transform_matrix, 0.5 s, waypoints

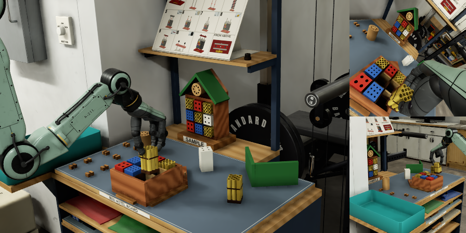R 513 -100 904, -8 -9 -99, 99 -7 -8, 38, tips 20 27 148, 31 84 150, 8 84 150, -13 51 68. Base. Camera -482 -1098 1473, 71 63 -32, 65 -76 -6
matrix: 0.063 0.994 -0.084 0.513 0.994 -0.071 -0.087 -0.100 -0.093 -0.078 -0.993 0.904; gripper: 0.038; thumb: 0.020 0.027 0.148; index: 0.031 0.084 0.150; middle: 0.008 0.084 0.150; ring: -0.013 0.051 0.068
base: 0.000 0.000 0.000

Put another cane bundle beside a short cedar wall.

matrix: 0.061 0.992 -0.114 0.509 0.993 -0.072 -0.096 -0.078 -0.104 -0.107 -0.989 0.903; gripper: 0.024; thumb: 0.021 0.050 0.143; index: 0.029 0.073 0.147; middle: 0.008 0.072 0.146; ring: -0.013 0.051 0.067
